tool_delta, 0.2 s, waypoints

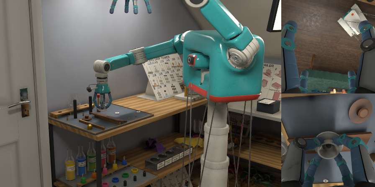R -202 539 1919, 0 100 0, 2 0 100, 28, tips 0 -20 123, 21 0 123, 0 21 123, -21 0 122. L -36 29 1431, 0 100 0, -26 0 96, 126, tips 0 73 123, 73 0 123, 0 -73 123, -73 0 123. Base. Camera 1493, 0 24 97, 100 0 0

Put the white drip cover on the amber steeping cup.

R489546487500500502485t500511495i485500494m500485493r513500494 L500500500m500500500 B500500500
